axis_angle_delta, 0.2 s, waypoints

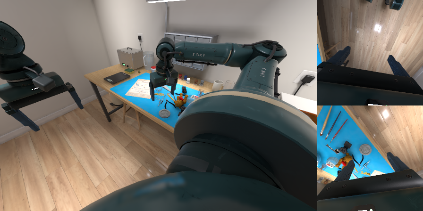R 335 -411 955, 8 -8 -99, 44 90 -3, 96. L 476 -52 1010, 0 0 -100, 0 100 0, 110. Camera 83 -66 1250, 48 -59 -65, -78 -63 0

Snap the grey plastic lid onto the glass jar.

right position: 1.0 -2.2 -4.0; rotation: -0.17 -0.27 -0.95 10.0
left position: 0.0 0.0 0.0
